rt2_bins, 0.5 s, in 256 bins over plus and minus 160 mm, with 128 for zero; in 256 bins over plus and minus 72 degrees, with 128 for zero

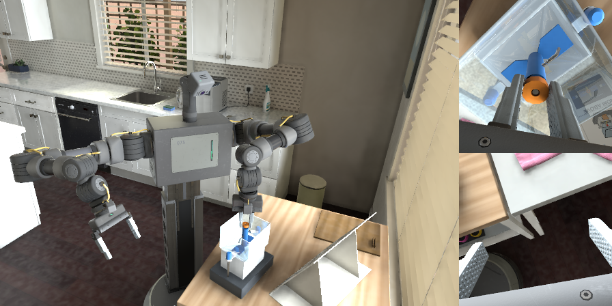R 479 -354 283, 47 33 -82, 58 -82 0, 110. L 474 96 247, 0 0 -100, 39 92 0, 26. Base. Camera 1372 -379 1016, -83 36 -42, 38 92 4

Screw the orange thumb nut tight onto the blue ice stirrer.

0 128 128 128 128 128 128 0 128 128 127 128 128 44 227 128 128 128
